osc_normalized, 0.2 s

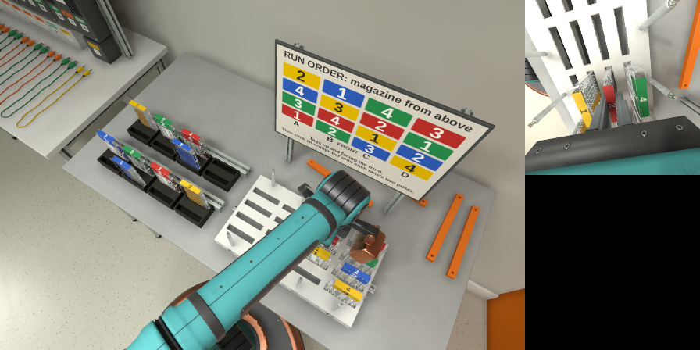R 434 -76 127, 0 0 -100, 100 7 0, 13. Base. Camera 154 -116 905, 37 31 -88, 59 -81 -3

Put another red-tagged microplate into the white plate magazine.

[0.000, 0.000, 0.000, 0.000, 0.000, 0.000, 0.47, 0.000, 0.000, 0.000]
